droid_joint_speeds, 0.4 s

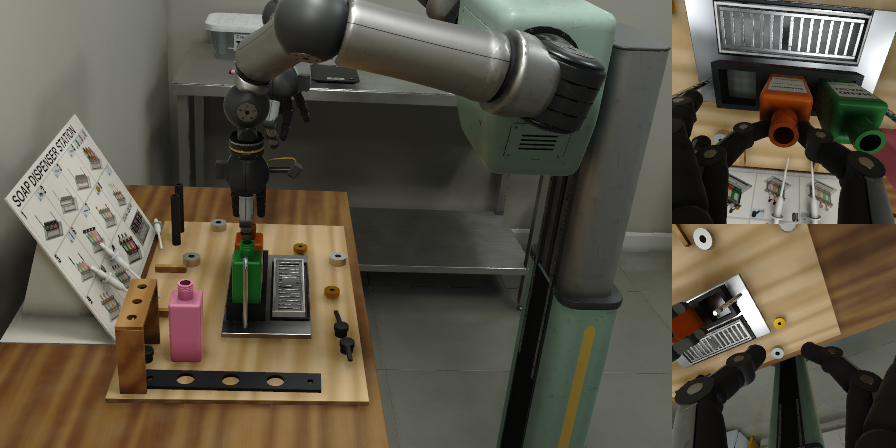R joints 125 42 -121 122 -71 18 -84, 456 -210 251, 0 0 -100, -34 -94 0, 31, tips 0 -26 145, 23 102 130, 0 23 146, -23 103 129. L joints 105 8 -117 95 -63 13 86, 509 2 147, -1 -3 -100, 0 100 -3, 15, tips 0 17 143, 23 -77 145, 0 -16 146, -23 -77 145. Torso joints 837. Base. Camera 455 1258 764, -8 -90 -43, -100 6 6

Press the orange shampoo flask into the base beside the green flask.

[0.00, 0.00, 0.00, 0.00, 0.00, 0.00, 0.00, 0.75, 0.000, 0.000, 0.000, 0.000, 0.000, 0.000, 0.000, 0.000, 0.000, 0.000, 0.000, 0.000, 0.00, 0.00, 0.00, 0.00, 0.00, 0.00, 0.00, 0.98, 0.000, 0.099, 0.063, 0.000, 0.000, 0.000, 0.000, -0.133, 0.119, 0.000, 0.000, 0.000, 0.001, 0.000, 0.000, 0.000]
